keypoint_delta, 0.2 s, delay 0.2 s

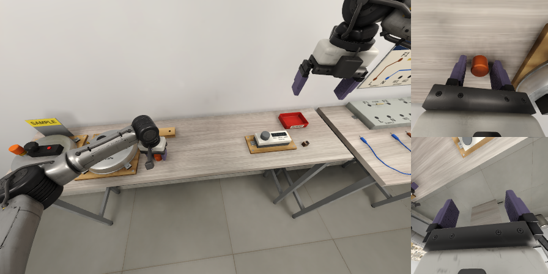R 284 224 333, 0 100 0, 99 0 -16, 94. L -208 569 353, 0 100 0, -100 0 4, 49. Base. Camera 592, 0 78 62, 100 0 0

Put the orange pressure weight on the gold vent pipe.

R500500500 L499503499506499500494499500 B500500500
